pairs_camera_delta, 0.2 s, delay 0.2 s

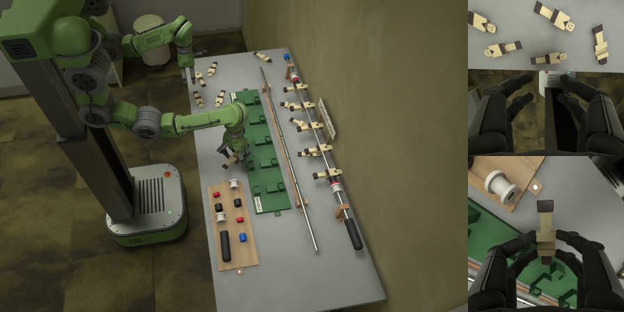R 5 0 1415, 2 56 83, -76 -53 38, 25, tips 18 -20 146, 18 21 146, -18 21 146, -18 -20 146. L -200 -348 1566, 1 57 82, 17 81 -56, 42, tips 18 29 147, 18 -29 147, -18 -29 147, -18 29 147. Base. Camera 1231, -1 -57 -82

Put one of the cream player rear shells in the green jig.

R: position x=+88 y=+55 z=-55 rotation rx=-0.1 ry=+13.6 rz=+19.8 grip=-15 thumb thumb_x=+0 thumb_y=+13 thumb_z=-5 index index_x=+0 index_y=-19 index_z=-7 middle middle_x=+0 middle_y=-19 middle_z=-7 ring ring_x=+0 ring_y=+19 ring_z=-7 | L: position x=+2 y=+1 z=+0 rotation rx=+0.0 ry=-0.1 rz=+0.1 grip=+1 thumb thumb_x=+0 thumb_y=+0 thumb_z=+0 index index_x=+0 index_y=+0 index_z=+0 middle middle_x=+0 middle_y=+0 middle_z=+0 ring ring_x=+0 ring_y=+0 ring_z=+0 | base forward=+0 left=+0 turn_left=+0.0
